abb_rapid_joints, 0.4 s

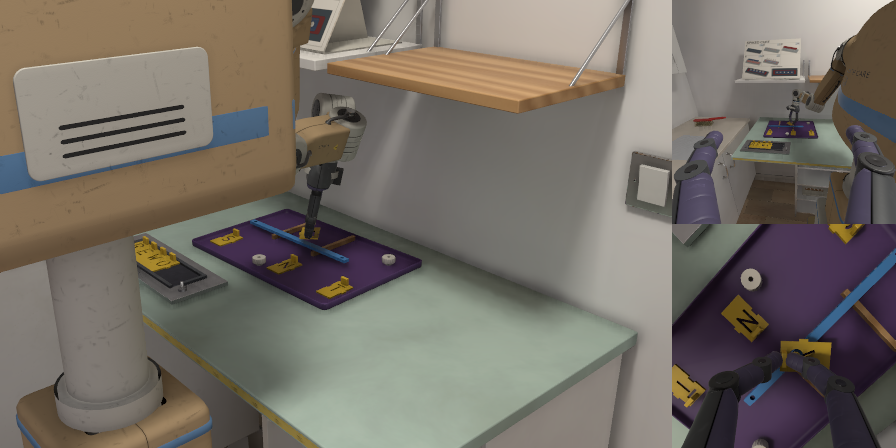R joints 25 10 79 78 -55 -105 22, 284 -547 60, 14 14 -98, 70 -71 0, 1, tips 0 -9 146, 0 9 146. L joints -13 52 39 131 -66 50 152, 250 231 445, 12 -99 -7, -99 -12 2, 126, tips 0 75 146, 0 -74 147. Torso joints 724. Base. Camera -781 311 614, 70 -61 -37, -66 -75 -1
T_ROB_R: MoveAbsJ [24.6,9.9,79.4,77.9,-54.6,-105.3,22.2], vmax, fine, tool0;
T_ROB_R: g_MoveTo 0.9;
T_ROB_R: Set_thumb [0.0,-8.9,145.6];
T_ROB_R: Set_index [0.0,8.6,146.2];
T_ROB_L: MoveAbsJ [-12.9,51.9,39.0,130.7,-65.7,50.1,152.0], vmax, fine, tool0;
T_ROB_L: g_MoveTo 126.1;
T_ROB_L: Set_thumb [0.0,74.6,146.0];
T_ROB_L: Set_index [0.0,-74.1,146.5];
Set_torso [724.2];
Set_base [0.0,0.0,0.0];

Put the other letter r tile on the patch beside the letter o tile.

T_ROB_R: MoveAbsJ [29.9,10.4,70.6,66.9,-66.7,-110.7,7.1], vmax, fine, tool0;
T_ROB_R: g_MoveTo 0.0;
T_ROB_R: Set_thumb [0.0,-1.0,141.7];
T_ROB_R: Set_index [0.0,-3.4,140.5];
